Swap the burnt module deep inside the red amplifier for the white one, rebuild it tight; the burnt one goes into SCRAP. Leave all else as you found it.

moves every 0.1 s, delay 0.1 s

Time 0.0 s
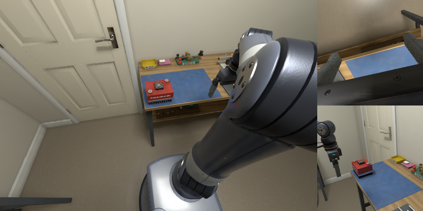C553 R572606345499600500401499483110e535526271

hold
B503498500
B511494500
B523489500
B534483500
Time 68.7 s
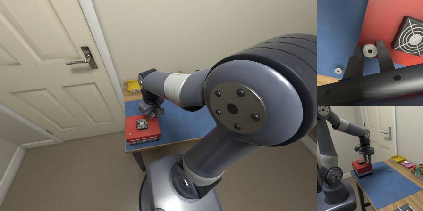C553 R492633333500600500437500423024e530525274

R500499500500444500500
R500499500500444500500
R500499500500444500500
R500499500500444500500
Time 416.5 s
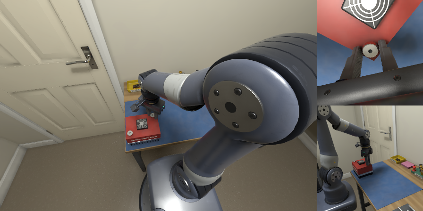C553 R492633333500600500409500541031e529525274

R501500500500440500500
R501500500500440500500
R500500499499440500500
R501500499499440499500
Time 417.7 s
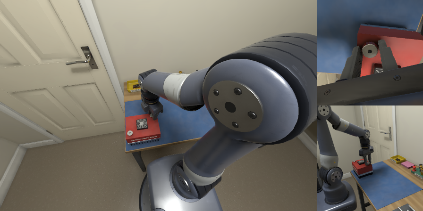C553 R492633333500600500555500417031e529525274

R501499500500440500500
R501499500500441500500
R501500500500444500488
R500500500500465500500
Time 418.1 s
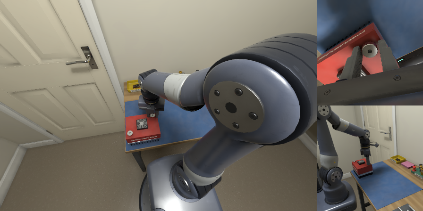C553 R492633333500600500600500491031e529525274

R501500500500487500500
hold
hold
hold
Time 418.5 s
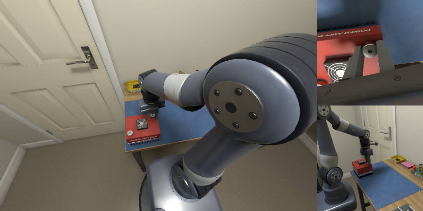C553 R492633333500600500594500534024e530525274

R501500500500526500500
R501500500500550500500
R501500500500560500500
R501500500500560500500
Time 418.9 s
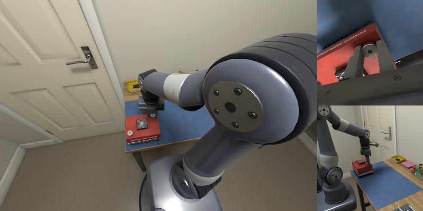C553 R492633333500600500599500487024e529525274

R501500500501560500500
R501500499501560500500
R501500499501560500500
R501500499500560501500
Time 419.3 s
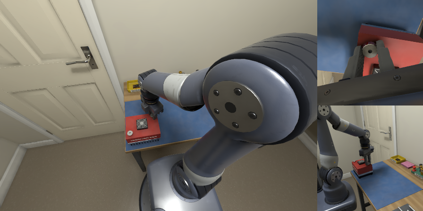C553 R492633333500600500560500420024e529525274

R501500500500560501500
R501500500500560500500
R501500500500560500500
R501500500501561500500
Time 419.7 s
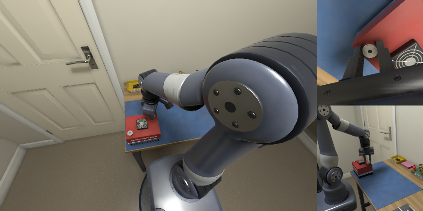C553 R492633333500600500465500406024e529525274

R501500500501560500500
R501500500501560500500
R501500500500560500500
R501500500500560500500
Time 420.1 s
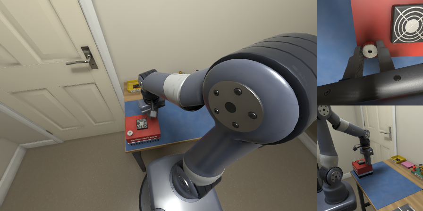C553 R492633333500600500409500459024e529525274

R501500500501560500500
R501500500501561500500
R501500500500560500500
R501500500500560501500
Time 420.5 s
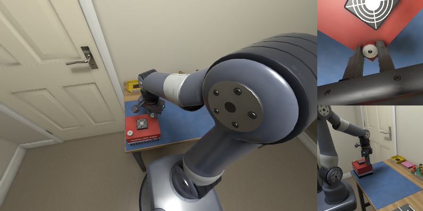C553 R492633333500600500417500555024e529525274

R501500500501560500500
R501500500501560500500
R501500500501560500500
R501500500501560500500
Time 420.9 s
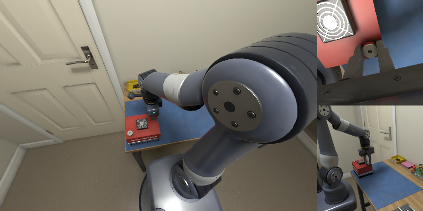C553 R492633333500600500491500600024e529525274

R501500500501561500500
R501500500501557500510
R501500500501535500507
R501499500501512500500
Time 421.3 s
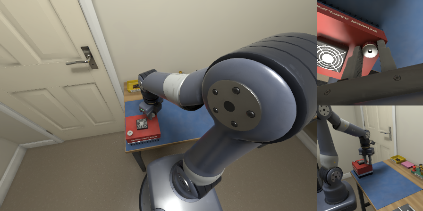C553 R492634333500600500568500574032e529525274

hold
hold
hold
R501500500500475500500
R501500500499451500500
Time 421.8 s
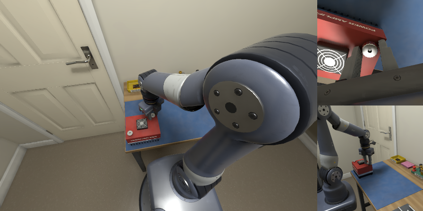C553 R492633333500600500571500570031e529525274

R500500500499442500500
R500500500500442500500
R500500500500441500500
R501499500500442500500
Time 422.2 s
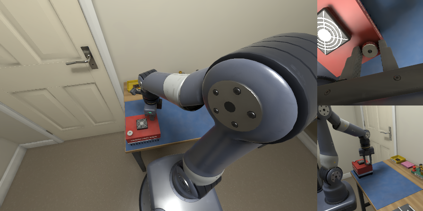C553 R492633333500600500499500600031e529525274

R501499500499441500500
R501500499499441500500
R500500500500442500500
R500500500500441500500
